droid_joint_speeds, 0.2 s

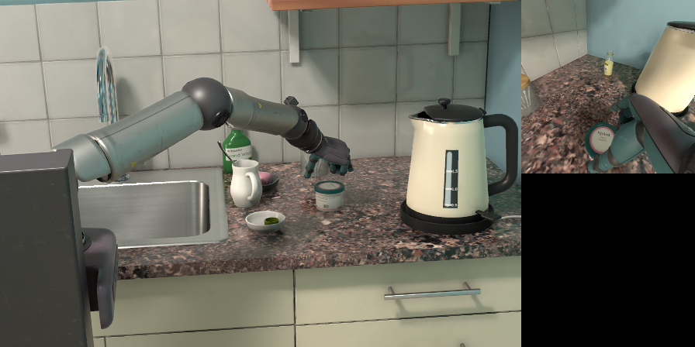R joints 56 77 30 37 -60 25 79, 639 -601 283, 51 -1 -86, 7 -100 6, 65, tips 15 -8 124, 15 101 125, 6 43 74, -10 40 66, -22 39 60. Torso joints 871. Camera -1260 -211 920, 94 -11 -31, -13 -99 -3

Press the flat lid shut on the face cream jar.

[0.02, 0.01, 0.11, -0.05, -0.08, 0.00, -0.66, 0.32, 0.000, 0.000, 0.000, 0.000, 0.000, 0.000, 0.000, 0.000, 0.000, 0.000, 0.000, 0.000, 0.000, 0.000, 0.000, 0.000]
